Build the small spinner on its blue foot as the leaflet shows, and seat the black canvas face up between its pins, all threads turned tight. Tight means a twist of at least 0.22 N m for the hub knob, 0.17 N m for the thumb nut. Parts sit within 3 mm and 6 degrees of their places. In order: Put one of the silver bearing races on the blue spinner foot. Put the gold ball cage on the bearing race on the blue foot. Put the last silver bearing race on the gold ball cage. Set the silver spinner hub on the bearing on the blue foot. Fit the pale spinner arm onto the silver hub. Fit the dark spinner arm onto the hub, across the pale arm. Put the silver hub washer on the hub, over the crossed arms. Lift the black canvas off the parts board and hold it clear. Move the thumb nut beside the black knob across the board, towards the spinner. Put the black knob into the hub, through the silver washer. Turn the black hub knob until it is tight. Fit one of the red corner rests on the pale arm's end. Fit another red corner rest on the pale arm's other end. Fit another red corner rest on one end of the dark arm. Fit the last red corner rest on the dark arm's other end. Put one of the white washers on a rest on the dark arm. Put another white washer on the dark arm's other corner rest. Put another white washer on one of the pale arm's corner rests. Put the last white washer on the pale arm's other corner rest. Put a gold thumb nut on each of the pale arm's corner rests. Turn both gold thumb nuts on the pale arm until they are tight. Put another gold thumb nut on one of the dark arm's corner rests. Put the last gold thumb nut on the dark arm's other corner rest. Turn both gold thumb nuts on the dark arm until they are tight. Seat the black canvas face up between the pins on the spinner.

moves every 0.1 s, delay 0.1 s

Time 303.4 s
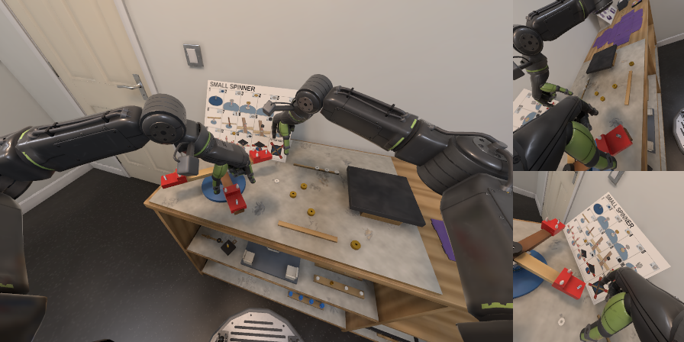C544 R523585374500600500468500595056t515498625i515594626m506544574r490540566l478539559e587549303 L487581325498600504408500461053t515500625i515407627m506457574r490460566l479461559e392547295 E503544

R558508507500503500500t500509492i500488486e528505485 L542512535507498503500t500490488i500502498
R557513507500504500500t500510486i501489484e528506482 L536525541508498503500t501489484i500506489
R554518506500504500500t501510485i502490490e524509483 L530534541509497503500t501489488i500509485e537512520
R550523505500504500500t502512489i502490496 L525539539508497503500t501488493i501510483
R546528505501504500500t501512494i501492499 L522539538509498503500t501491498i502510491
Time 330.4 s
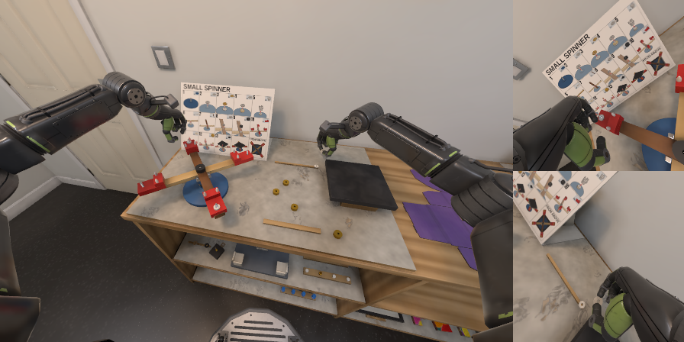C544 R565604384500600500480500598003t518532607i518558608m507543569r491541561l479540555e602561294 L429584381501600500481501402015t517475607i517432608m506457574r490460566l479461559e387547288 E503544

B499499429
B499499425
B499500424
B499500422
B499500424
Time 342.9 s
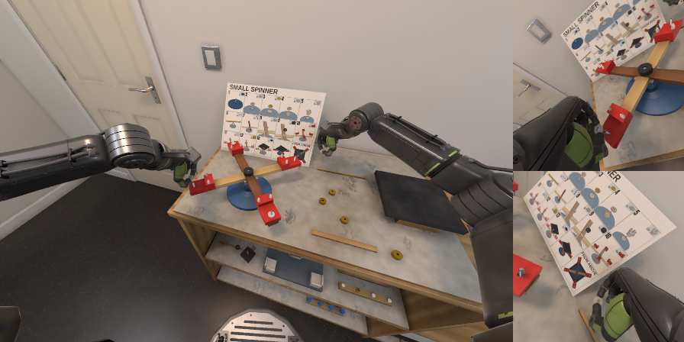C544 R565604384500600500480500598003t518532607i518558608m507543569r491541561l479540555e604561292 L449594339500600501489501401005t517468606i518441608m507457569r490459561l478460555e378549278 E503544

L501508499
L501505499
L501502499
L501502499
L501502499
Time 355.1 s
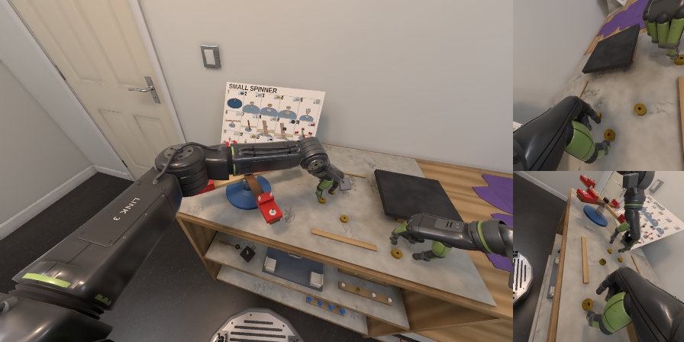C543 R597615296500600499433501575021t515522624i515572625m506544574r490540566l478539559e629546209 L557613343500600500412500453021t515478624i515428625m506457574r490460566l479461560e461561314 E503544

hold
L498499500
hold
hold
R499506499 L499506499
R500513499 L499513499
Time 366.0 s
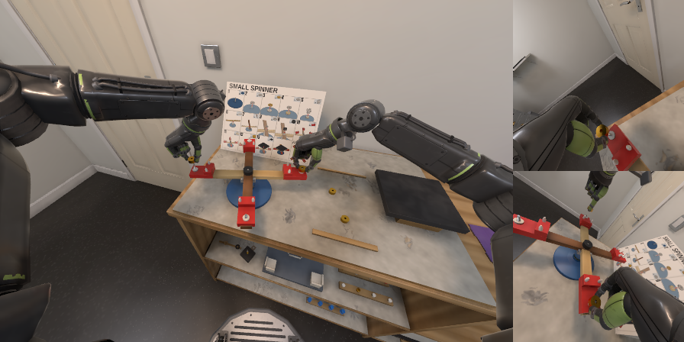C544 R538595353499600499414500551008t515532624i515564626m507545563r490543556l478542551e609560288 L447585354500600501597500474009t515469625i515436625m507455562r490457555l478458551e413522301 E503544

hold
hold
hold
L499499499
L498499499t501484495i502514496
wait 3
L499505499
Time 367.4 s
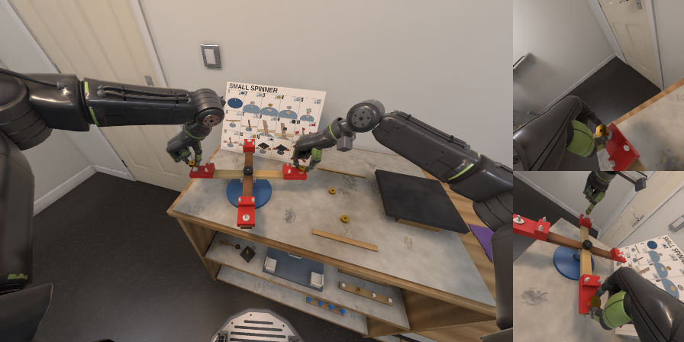C544 R538595353499600499414500551008t515532624i515564626m507545563r490543556l478542551e609560288 L447590355501600502597500474009t515469624i515436626m507455562r490457555l478458551e412524302 E503544

L500502499
L500502499
hold
hold
L500497499500500502500
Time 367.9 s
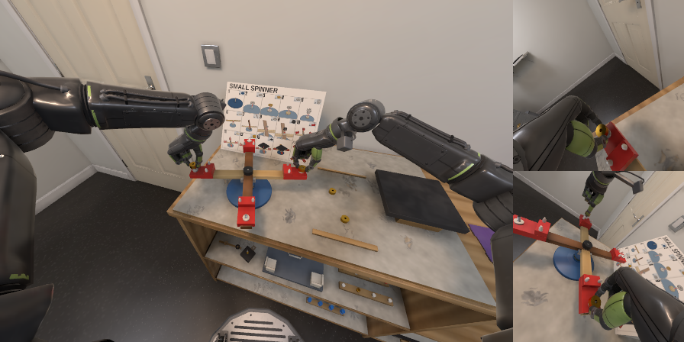C543 R538594353499600500414500551008t515532624i515564626m507545563r490543556l478542551e609559288 L447591355501600502597500474008t515468624i515435626m507455562r490457555l478458551e412525303 E503544

L500495499500500503500
L500494499
hold
hold
L499498499
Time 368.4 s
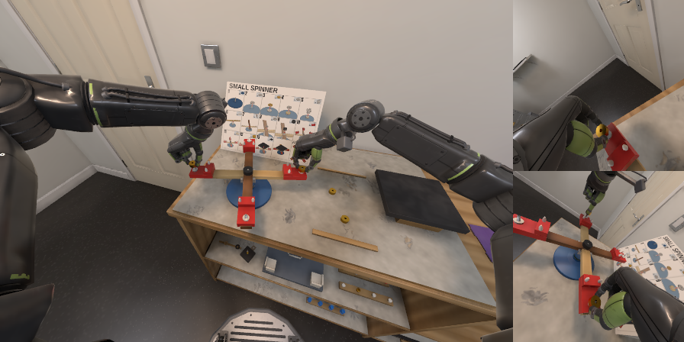C544 R538595353499600499414500551008t515532624i515564626m507545563r490543556l478542551e609560288 L447590355498600502597502474009t515468624i515435626m507455562r490457555l478458551e413524302 E503544

hold
hold
L500500499
L500501499
L500502499
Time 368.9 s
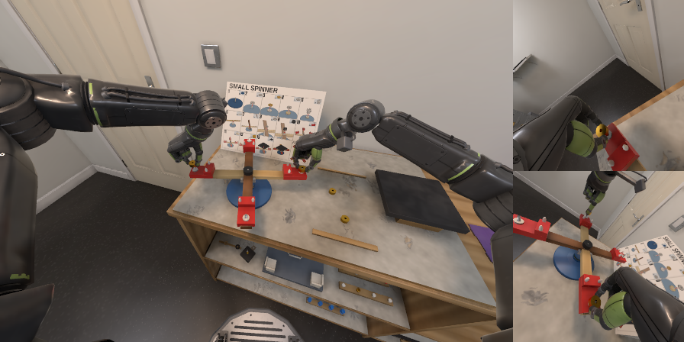C544 R538595353499600499414500551008t515532624i515564626m507545563r490543556l478542551e609560288 L447590355498600502597502474009t515468624i515435626m507455562r490457555l478458551e413524302 E503544

L500502499
L500502498
L500502498
L500501499
hold
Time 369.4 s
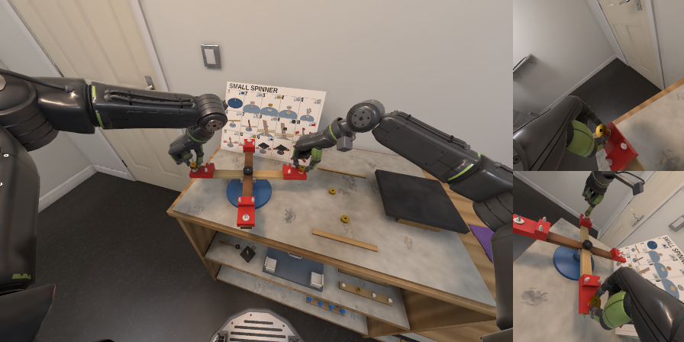C544 R538595353499600499414500551008t515532624i515564626m507545563r490543556l478542551e609560288 L447591354498600502597502474009t515468624i515435626m507455562r490457555l478458551e414525303 E503544

hold
hold
L500501499t502479492i504522492m500500501
L499503499t502476491i504524491
L499503499i504525491
L499502499
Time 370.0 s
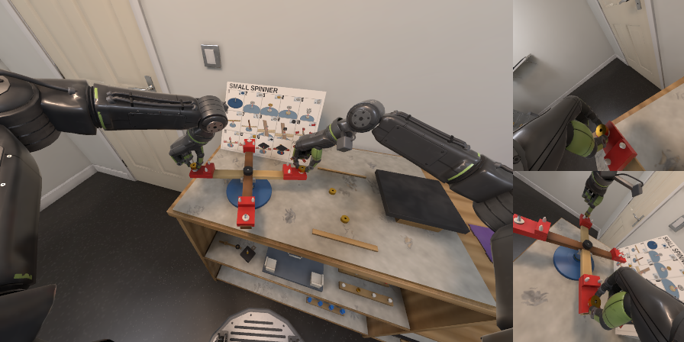C544 R538595353499600499414500551008t515532624i515564626m507545563r490543556l478542551e609560288 L447592355498600502597502474008t515468624i515435626m507455563r490457555l478458551e414525303 E503544

hold
hold
hold
R500499499500507499500t503522492i504478492
R500499499500516499500t502521493i503479493
R500499499500527500500t502519493i503480493
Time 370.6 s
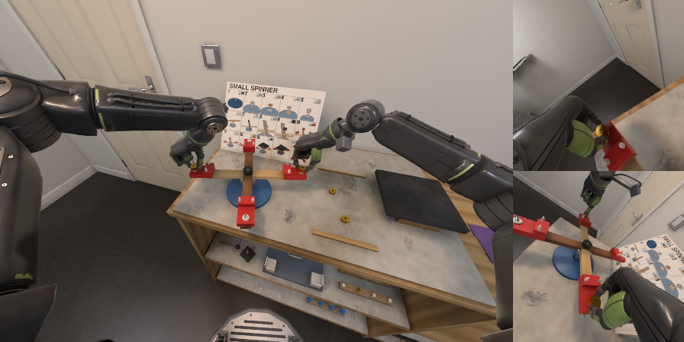C544 R538595353500600499416500555008t515532624i515564626m507545563r490543556l478542551e609559287 L447593355498600502597502474008t515468624i515436626m507455563r490457555l478458551e414526303 E503544

R501499499500536500500t502519494i503481494
R501500498500543500500t502518494i503482494e495503504
R500499499500548500500
R500499499500551500500t500517494
R500499499500552500500e475493522
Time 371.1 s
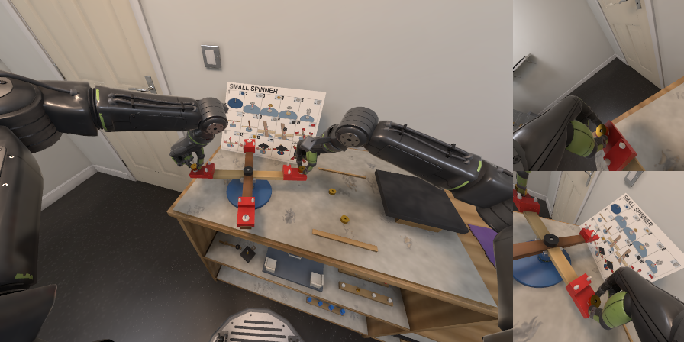C544 R538595352500600499470501595008t516532624i515564626m507545563r490543556l478542551e608559288 L448593355498600502597502474008t515468624i515436626m507455563r490457555l478458551e414526304 E503544

R500499499500551500500i503483495
R501499499499551500500e465489525
R500500498499551500500e462477523 L500499499e503497500
R500500498499549499500e462466519
R501499498500546499500e463463514
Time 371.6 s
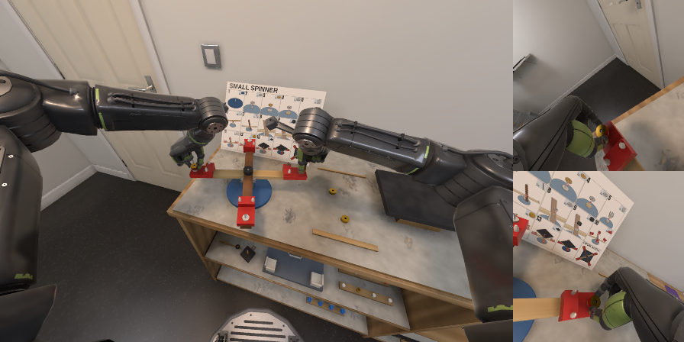C544 R538595352498600500561501579008t516531624i516564626m507545563r490543556l478542551e592552300 L448593355498600502597502474008t515468624i515436626m507455563r490457555l478458551e414525303 E503544

R501499499500540499500e468470509
R501499499500524500500
hold
hold
Rt502513496i501488496e500495499 L500499498500508501500
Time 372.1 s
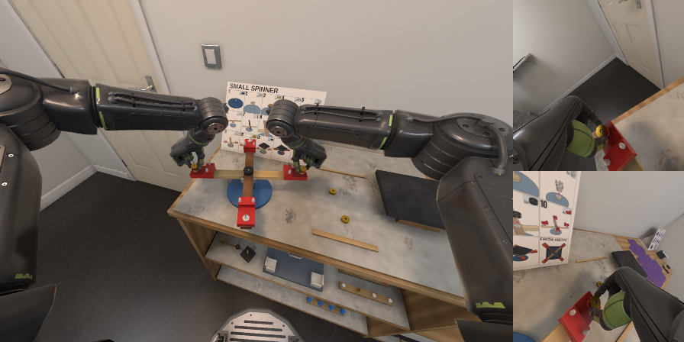C544 R538595352500600500594500534008t515531624i516563626m507545563r490543556l478542551e579541304 L448593355499600502597502474008t515469624i515436626m507455563r490457555l478458551e415525303 E503544

R501500499500498500500t500505499i500496499 L500499498500517500500t502479492i504521492m500500499
R500499499500492500500t500499500i500502500e504489496 L499499498500527500500t501480493i503520493
R500499499500483500500t500498500i500504500e508482493 L499499499500537500500t500481494i503519494
R500500499500471500500t500496500i500505500e517483489 L499500499500545500500t500481494i503518494
R499500499500461501500t500493500i500507500m500499505r500499502l500498503 L499499499501550500500t500482494i503517494
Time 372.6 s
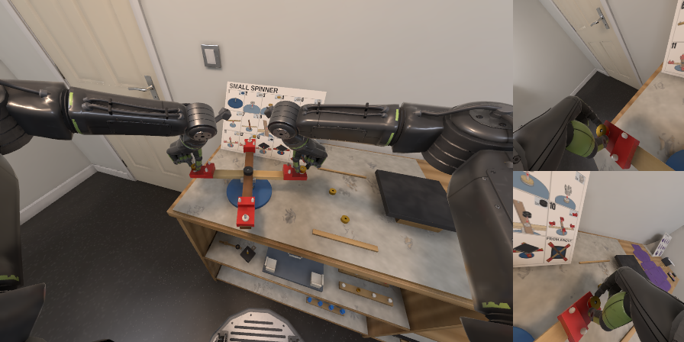C544 R538595352500600500589500546012t515528624i516565626m507545563r490543556l478542551e580535303 L447593354499600502579502439008t516469624i515436626m507455562r490457555l478458551e406524298 E503544

R499499499499453501500t500493500m500499506r500498506l500499503 L499499498501552500500e457513469
R500498499500449500500t500497500i500502500m500500506r500499504l500499504 L499498499500552500500t500483494
R501499499501450500500t500501500m499500506 L499498500500548500500
R500499499500454501500m499499505r500500502l501498504 L499498500501544499500i503517495e478513479
R500499500500458501500 L499499500500541499500t499483495
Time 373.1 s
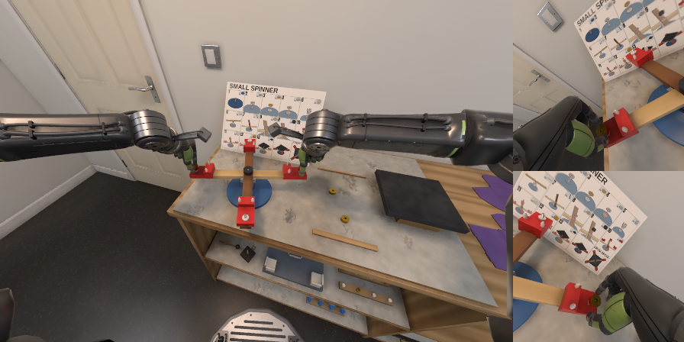C543 R538595352500600500524500597021t515522624i516571626m507544570r490541561l478540555e599535293 L447593355501600502498502400008t516469624i515436626m507455562r490457555l478458551e386531284 E503544

R500499500501462501500m500500502r500500502l501499503 L499499501500537499500
R501499500500463501500r500500502 L500499501501535499500
R501498500500463500500r500500502 L500498501501535499500e496524503
R500499500501463500500r500500502 L500498501501537500500e499532509
R500499499501461501500 L500499500500538500500e505531515
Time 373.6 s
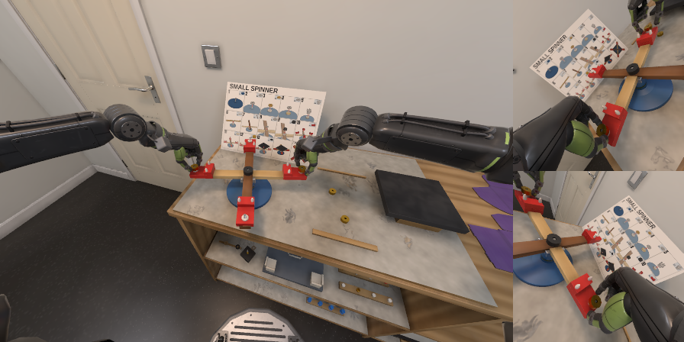C543 R538595353500600499452501588019t515523624i516571626m506544574r490541564l479539559e610541285 L447593355502600502434503425008t516468624i516435626m507455562r490457555l478458551e380539280 E503544

R500499500500460500500r500499501e497523507 L500499500500538500500e512528521
R500499499500458500500e490535514 L500499500500540500500
R500500498500456500500 L500499500500542499500
R501500499500456500500 L501499500500542500500
R500499499501461500500 L501499499500537500500
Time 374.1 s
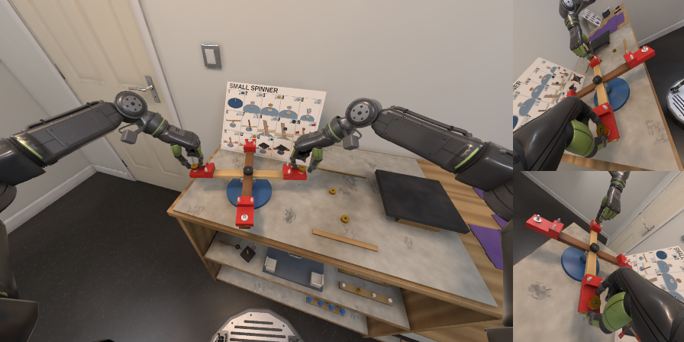C544 R537595353500600499405500530019t515523624i516571626m506544574r490540566l479539559e607553290 L447593355503600500401503490008t516468624i516435626m507455562r490457555l478458551e387551290 E503544

R499499498501478500500 L501499499500521500500
hold
hold
R501498498500500500500
hold
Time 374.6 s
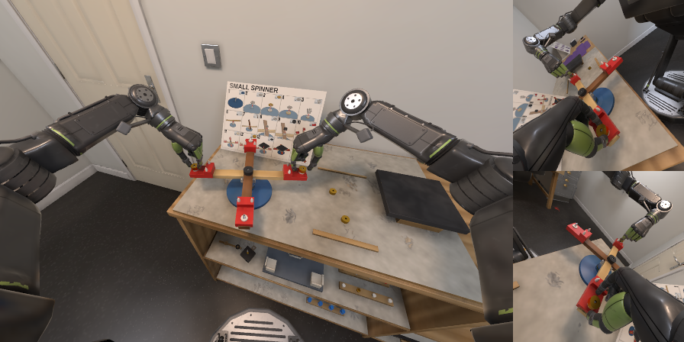C544 R537595352500600500400500494019t515523624i516571626m506544574r490540566l479539559e601555295 L447593355503600499403503524008t515468624i516435626m507455562r490457555l478458551e395552297 E503544

hold
L500499499
hold
R501500499 L501499498
hold
hold
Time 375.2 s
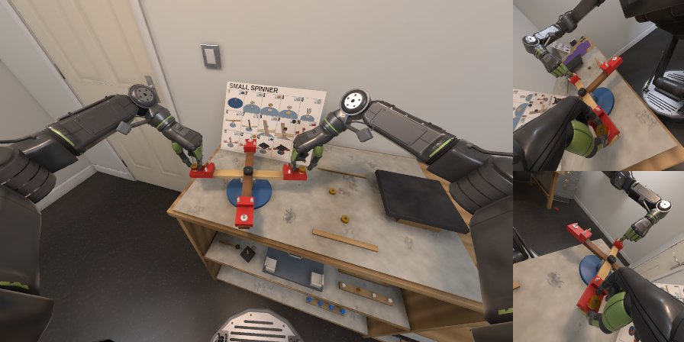C544 R537595352500600500400500494019t515523624i516571626m506544574r490540566l479539559e600555295 L447593355503600499403503524008t515468624i516435626m507455562r490457555l478458551e394552297 E503544

R501499498t499502500i499496500 L501499499501500502500t500486496i502516495
R502500498500501500500t500505500i500493500 L501499499502498503500t500494498i501507498
R502500498t500505500i500493499 L501499498501492502500t500501500i500499500
R501499498500502500500t500505500i500493499 L501500498500484500500t500502500i500497500
R501499499500508500500t500504500i500498499 L500500498501473500500t500504500i500495500
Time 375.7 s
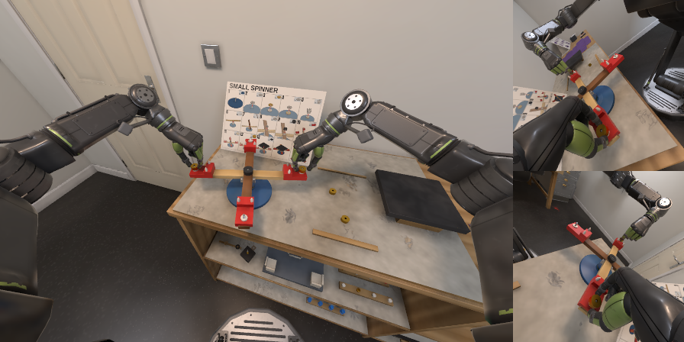C544 R538595352500600499400500495013t515527624i515567626m506544574r490540566l479539559e601555294 L447593355500600500402500518010t515470625i516435626m507455562r490457555l478458551e393551296 E503544

R501499499500515500500t500504500 L500500498501464500500t501507500i500493500m500501504r500501502l500501501e477496477
R501498498500525500500t500503499i500494499 L500499498500458500500t501507500m500501506r500502506l501502505
R501498498501534500500t501508497i501488497m500500498r500501498l500501498 L501498498500456500500t500504500i499499500r500501504l500502504
R501499498501538500500t501511497i502485496m500500497r500500497l501500497 L501499498500457499500m499500506r500501507l501502504
R501499499500540500500m500500497l501501497 L501499499500459499500m499500506l500501505e493489489
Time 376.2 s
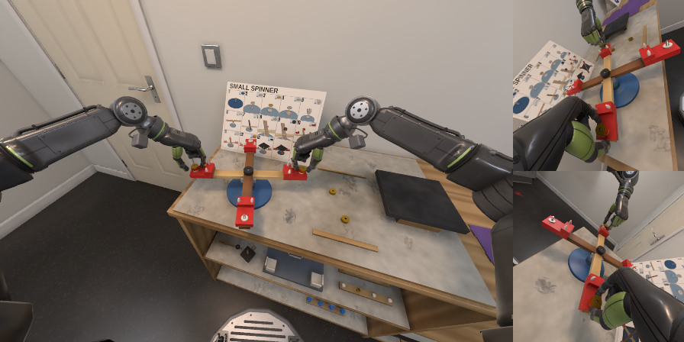C544 R538595352500600500405500532009t515530624i515565626m506544574r490540565l478539559e608554289 L447594355499600500412499453021t515477625i515427626m507456567r490459560l478460554e382549284 E503544

R501499500500542500500t502512497i502485496m500500497r500500497l501501498 L501499500500459500500r500501505
R501499499500542500500t502511497i502488496m500500497r500500497l501501498 L501498500500460500500
R501499499500542501500t502506498i501493498m500500497l500500498 L501499499500459500500m500500502
R501498500500537501500m500500497r500500497l500500498 L501498499501464500500
R501498500501527500500t501505498m500500497l500500498 L501498500501474500500l501500500
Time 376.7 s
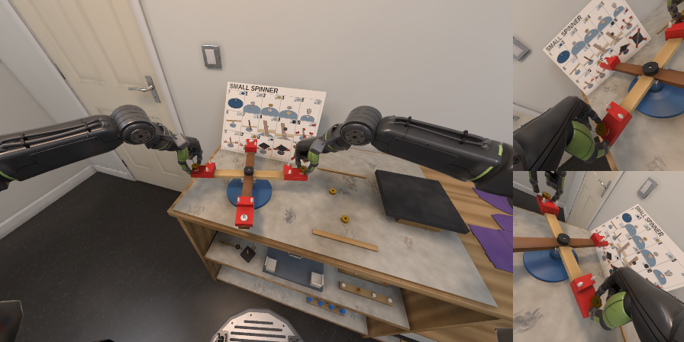C543 R538595352500600500453500588008t515530624i515564625m506544569r490540561l479540555e611548285 L447594355500600500469500405021t515478625i515428626m506456573r490460566l478461559e381545282 E503544

R501499499500519500500m500500497r500501498l500501498 L501499500500482500500
R501499499500517500500t500506499i500494499 L500499499500484500500
R501499499500517500500m500501498r500501499 L501499499500484500500
R501499499500516500500r500501499 L501499499500485500500
R501499499500518500500 L501499498500483500500
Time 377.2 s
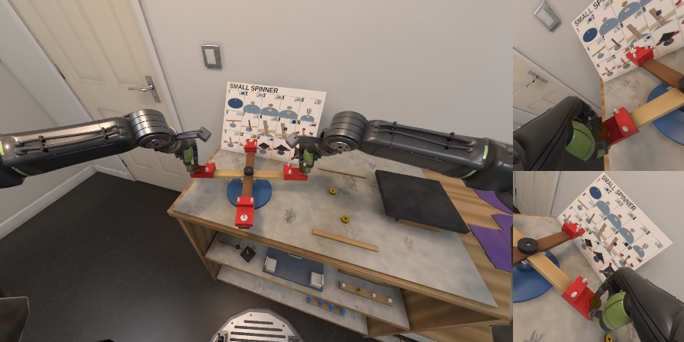C544 R538595352500600500492500600009t515529624i515563626m506544565r490541558l478541552e607547289 L447594355501600501507501400020t515478625i515428626m506456574r490460566l479461559e385543287 E503544

R501499498500531500500 L500499499500471500500
R501499498499545500500e467493523 L501499499499457500500e530493528
R501499499499552500500 L501499499499450501500
R500499499500552500500e456488523 L501499499500450501500e539495529
R500499499500540499500t501509498i501493498r500501499e465483515 L501499499500462501500e531494520
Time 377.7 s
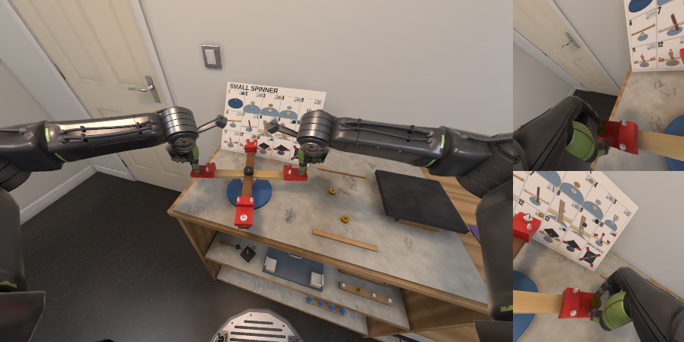C543 R538595352499600500555501584010t515529624i515563626m506545564r490542557l478541552e594545298 L447594355501600501565500424020t515478625i515428626m506456574r490460566l479461559e396541298 E503544

R501498499500524499500t502510497i501491497e478485507 L501498498500477501500e520492511
R501499498500516500500t503507498i501494498l500501499e485489504 L501498498500485500500e514490506
R501499498500514500500e486490503 L501498498500486500500e513490505
R501499499500514500500e486491503 L501498499500486500500e513491505
R500499499500514500500l501499501e486492503 L500499500500487500500e512491504
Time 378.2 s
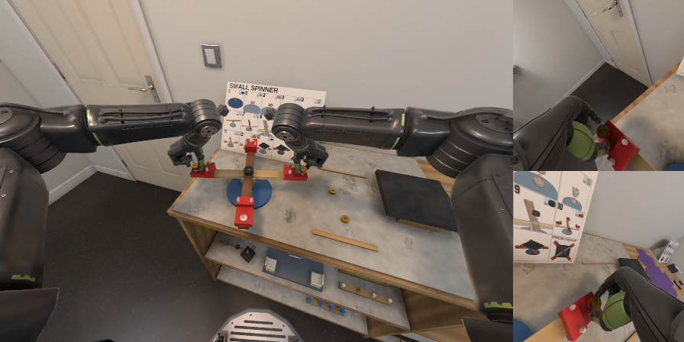C544 R538595352500600500588500547010t515529624i515563625m506545564r490543557l478542551e582537303 L447594355500600501593500462020t515478625i515428626m506456574r490460566l479461559e407536304 E503544

R500499499500509500500 L500499499500492500500
hold
hold
hold
Rt500504499i500497499e498497500 L502499500t500494500i500508500
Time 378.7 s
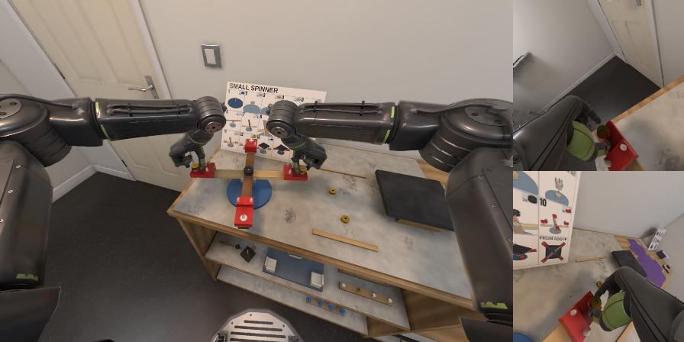C544 R538595352500600500594500534010t516529624i515563625m506545564r490543557l479541552e578535303 L447594355500600501597500474020t515478625i515428626m506456574r490460566l479461559e410534305 E503544

R501499499500498500500t500501500i500499500e499493499 L503499501500501500500e506494501
R500499499500492500500t500498500i500502500e502489496 L503499500t500494500i500508499e505491500
R501499499500485500500t500496500i500504500 L502499499500502500500t500495500i501508499e502494499
R501498499500473500500t500494500i500506500m500500502r500499502l500499501 L501499498500508500500t500495500i500503500e497496497
R501499499500463500500t500496500i500505500m500501504l500499504 L501499499500515500500t500497499i501506499
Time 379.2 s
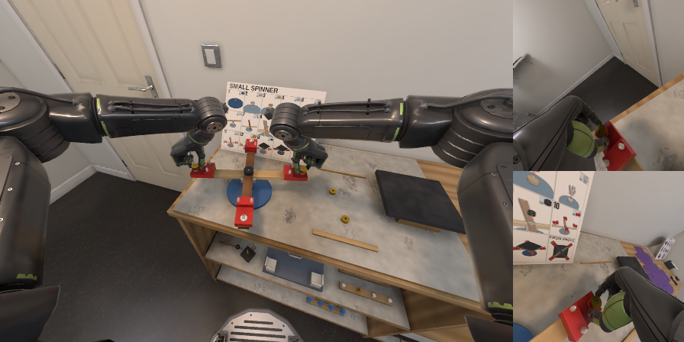C544 R538595352500600500586500550014t515526624i515567625m506545564r490542557l479541552e580531302 L448594355500600501596500471010t515471625i515436626m506456574r490460566l479461559e412532304 E503544

R501498498500455501500m500499507r500498506l500499503 L501498499500526500500t501492497i502512496m500500498r500500498l500500499
R501498499500450501500m500499507 L500499499500537500500t501487496i503518494m500500497r500500497l500500497
R500499499501449500500m500498505l500500502 L501499499500545500500t501485495i503518494m500500497l501500497
R500499499501449500500m500499503r500500502 L501499499500549500500i503516494m500500497r500500497
R500499499500451501500m500500502r500500502e531511478 L501499499500548499500m500500497r500500497l501499498
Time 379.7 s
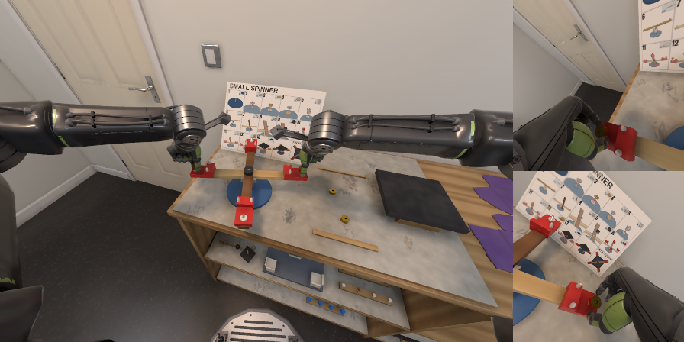C544 R538595352500600500515500599019t515523624i515571625m506543572r490540563l478540556e599533292 L448594356500600500559500420008t516470624i515437626m506456572r490460563l479461557e400532298 E503544

R501499499500455501500r500500502l500500502 L501499499500545499500m500500497l500500498
R501499500500458501500r500500502 L501499499501542500500m500500497r500500497l500500498
R501499500500460501500 L500499499501540500500t500485496m500500497l500500498e480509480
R501499500501461500500l501500501 L500499499500539500500i502516495m500500497r500499497l500499498
R501499500501461500500l501499501 L500498499500539500500
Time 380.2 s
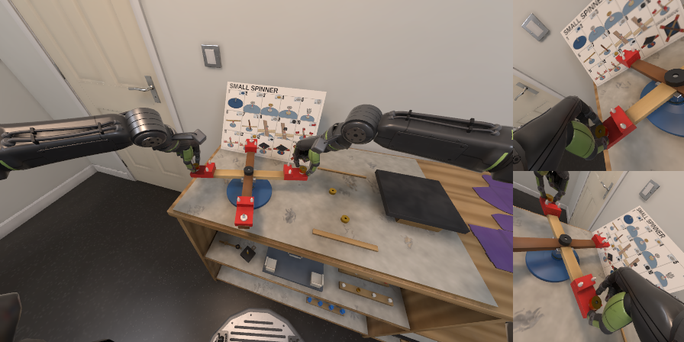C543 R538595352500600499438500579019t515523624i515571625m506543574r490540566l478540558e611540284 L448594356500600500482500402009t516471624i516438625m506456567r491460559l479461553e384538285 E503544

R501499500500462500500e495529510 L500499499500538500500m500500497l500499498
R500499499500461500500e488535516 L500499499500538500500r499499499
R501501499500461500500 L500499500501539500500e502516507
R500500499501461500500 L500498500501539500500e505525512
R499499499501461500500 L500499498500541500500m500499499r500499499l500499499
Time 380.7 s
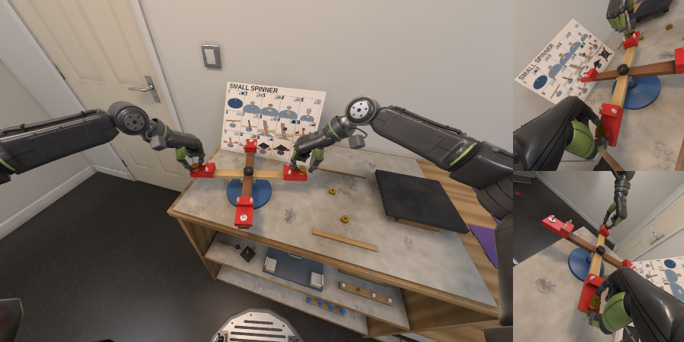C544 R538595352500600499402500519019t515523624i515571625m506543574r490540566l479539559e607553290 L448594356500600501422500438009t516470624i515438626m506456564r490459557l479459551e381544282 E503544

R500499499500460500500 L500500498500546500500
R500499499500468500500 L501499499500548500500
R500499498500484500500 L501499499500545500500
R501499498 L501498498500535500500
L501498497500518500500
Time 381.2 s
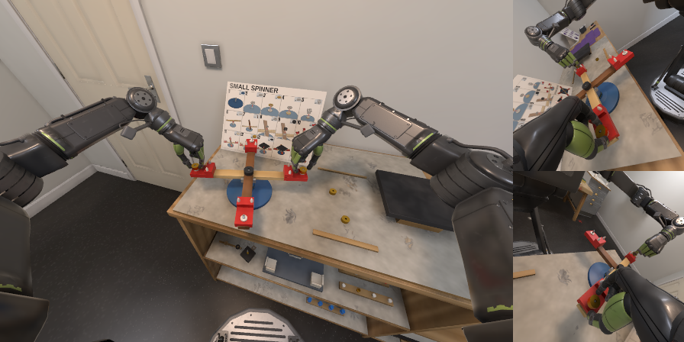C544 R538595352500600499406499467019t515523624i515571625m506543574r490540566l479539559e595555298 L448594355500600500401500514009t516470624i515438626m506455563r490458556l478458550e392551294 E503544

hold
hold
hold
hold
R501500499t500504500i500495500 Lt500492498i502509498
R502500498 L500499499501498500500t500499500i500501500
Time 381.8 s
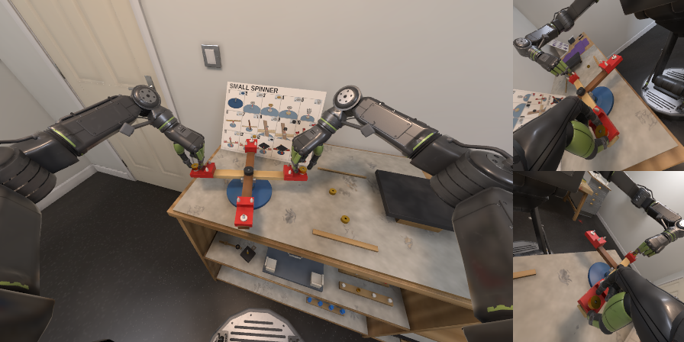C544 R538595352500600499405500467019t515523624i515571625m506543574r490540566l479539559e594555299 L448594355500600500403500524009t516470624i515438626m506455563r490458556l478458550e395552297 E503544

R502499498500501500500i500495500 L500498499501492500500t500502500i500498500
R501499498500503500500t500503500i500495500 L500498499500484500500t500504500i499496500
R501499499501508500500t500503501i500499500 L500498499500472500500t500507499i500492499m500500502r500501502l500501501
R501499499501514500500t500503500 L499499498500462500500t500506500m500502504r500500504l500501503e477494477
R501499498500523500500t500504500 L500499498500457500500t500503500i500496500m500501507r500501503l501502506
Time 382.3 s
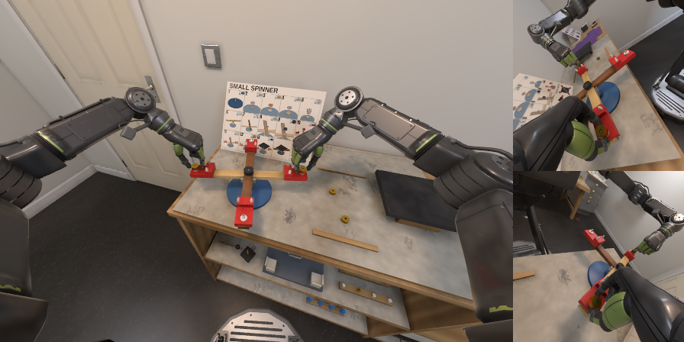C544 R538595352500600500404500473011t515528624i515566626m506543574r490540566l479539559e596555297 L448594355500600500400500499016t515475624i515433626m506455563r490458557l478459551e389552292 E503544

R501499498500531500500t500501500i500498500e521496483 L501498498500456500500i500499500m500502508r500501506e482487477
R501499499500535500500t501507498i501492498m500500499r500500499l500500499 L501498499500457500500t500499500m500500506l500501502
R501499499500537501500t502512496i502486496m500500497r500500497l500500498 L501498499501459500500m500500502r500500504l500500502
R501499499500538501500t501514496i502484495l501500497 L501499499500459499500m500500502r500500502
R502499500500540500500i502484495m500500497r500500497e514485486 L501499499500459499500m500500502r500500502e502488500
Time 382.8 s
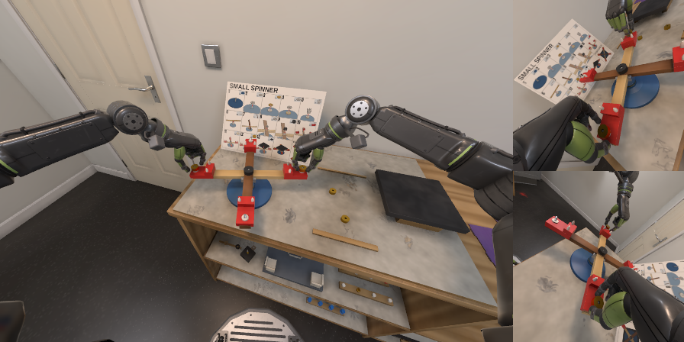C543 R538595352500600500404500529007t515533624i516565625m506544573r490540565l479539558e608553289 L447594355500600500431500428020t515478624i515429625m506457572r490460564l478461556e381546282 E503544

R502499500500540500500m500500497r500500497l501501497 L500499500500459500500l500500502
R503499499500540500500m500500497 L501498500500458500500
R503499499500541500500m500500497r500500497l500500498e499492500 L501498500500457500500e518488519
R504499500500543499500m500500497r500500497l500500498 L501498500500456501500l501500501
R504499500500547499500 L502499499500453501500
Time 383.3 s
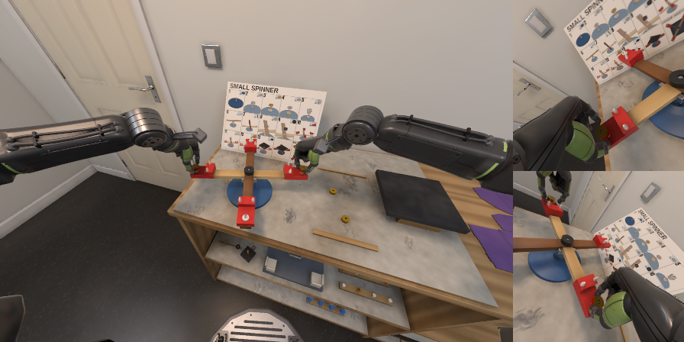C543 R538595352499600499449500586006t516534624i516565625m507544568r491540560l479540554e612547285 L447594356501600500502500400020t515477624i515429625m506457574r490460566l478461559e385540286 E503544

R505498500500551499500m500500497r499501498l500501498 L502499499500449500500e536490531
R505498500500553499500 L502498499500449500500
R505499500500554498500 L502498499500454501500
R505499499500554498500t497513495m500501498r500501499l500501499 L502499498499471501500
R504499499500553498500e458493523 L501499498499489500500
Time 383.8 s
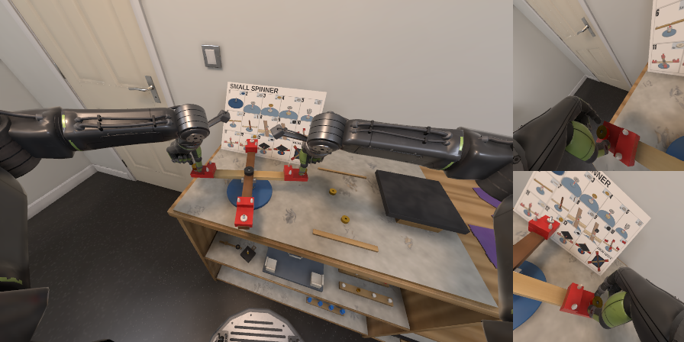C544 R538596352498600500538501593007t518532624i516563625m507544564r490541558l479540552e599543295 L447594356501600501579500439020t515477624i515429625m506457574r490460566l479461560e402536300 E503544

R504499498499550499500e456481518 L501499498500498500500
R503498497499545498500i501489496r500501499l500501499e460473511
R503497498499529498500e472481506
R504497499500512499500
Rt501516495r500501499
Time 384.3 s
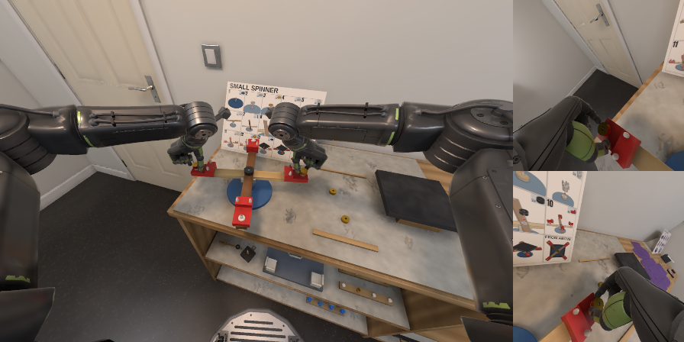C544 R538595351499600500593501537007t515531624i516561624m507545563r490542556l478542551e580535303 L448594355500600501585500447020t515477624i515429625m506457574r490460566l479461560e405536302 E503544

Rt501515496
hold
hold
Rt501517495i501491497
hold
L502498499
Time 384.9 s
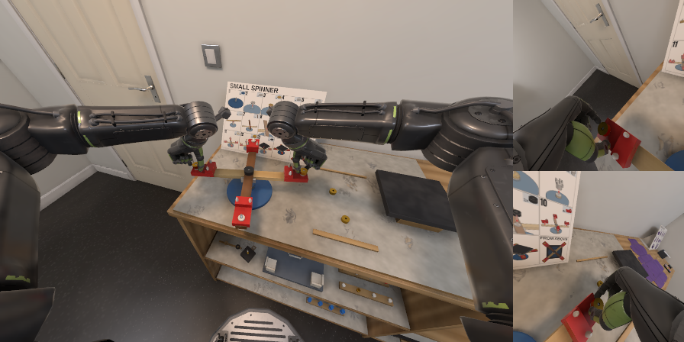C544 R538595352499600501594501535007t515530624i516561624m507545563r490543555l478542550e579534303 L448594355500600501585500447020t515477624i515429625m506457574r490460566l479461560e405536302 E503544

hold
hold
R501499499500500500500
hold
hold
hold
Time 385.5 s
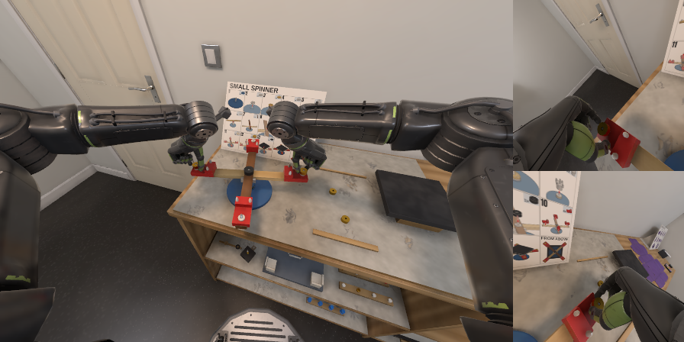C544 R537595352498600501594501535007t515531624i516561624m507545563r490543555l478542550e579535303 L448593355500600501585500447020t515477624i515429625m506457574r490460566l479461560e405536302 E503544

R501499499500500500500
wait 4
R503499498499500499500t501509498i501494499 L502499502t500495500i500504500
R504498498499499499500t500501500i500499500e498494499 L503499504
R504498498499499499500t500498500i500502500e498490498 L503499503500501500500i500505500
R503499498500498499500t500497500i500504500e499492498 L502498500500503500500t500496500i500505500
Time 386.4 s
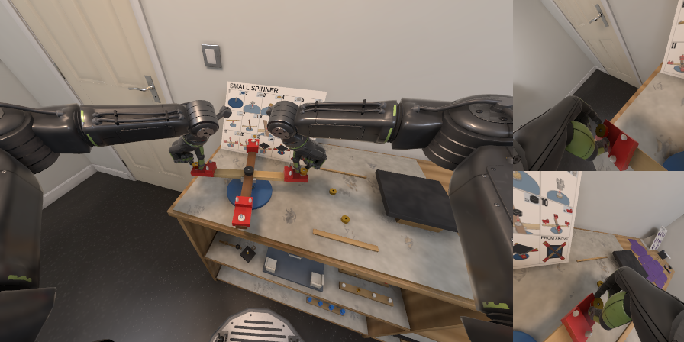C544 R538595352499600500594501535009t516529625i516562625m507545563r490543555l478542550e579534303 L448594357500600501584500447014t515473624i515432625m506457574r490460566l479461560e405536302 E503544

R501499497500492500500t499495499i499508500m500500502r500499502l500499501e504495497 L501498499500508500500t500496500i500505500
R500499496500485500500t499495499i500506500m500499506r500499504l500499503 L501499499500515500500i499500500
R500498496500474500500t499495499i500504500r500498507l501498506 L501499499501527500500i500504499
R500498496500463500500t500498500m500500506l501499504 L501498499501538500500t500493498i502510497m500500498r500500498l500500498
R500498497500455500500m500500506r500499503l501497504 L500498498500547500500t500487496i502516495m500500497r500500497e465505473
